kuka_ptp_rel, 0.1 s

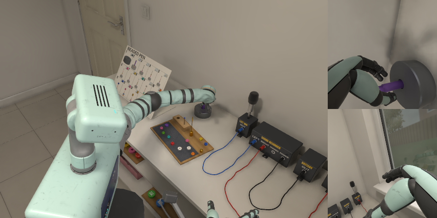R joints 0 130 36 137 -144 32 -29, 434 -111 438, 36 82 -44, 93 -30 21, 81, tips 13 -10 103, 18 89 104, 3 90 105. L joints 26 73 -11 58 50 -79 43, 420 771 76, -42 41 -81, -74 -68 3, 35, tips 12 -16 105, 20 -63 105, 5 -63 105. Torso joints 223. Base. Camera 318 -456 981, -8 78 -62, 99 10 0

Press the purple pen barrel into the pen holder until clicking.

R: PTP_REL {A1 0.12, A2 -0.01, A3 -0.03, A4 0.03, A5 0.11, A6 0.03, A7 -0.08}
L: PTP_REL {A1 -1.03, A2 1.35, A3 0.57, A4 1.61, A5 1.61, A6 0.05, A7 1.06}
L: GRIP(35.4)
